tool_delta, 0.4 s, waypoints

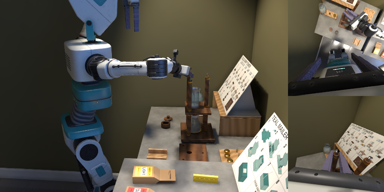R 250 482 1662, 53 44 73, 81 0 -59, 23. L -72 205 1674, 0 100 0, 37 0 -93, 128. Base. Camera 1555, -1 34 94, 100 3 0

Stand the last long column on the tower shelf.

R499500501500500500514 L500500500 B500500500
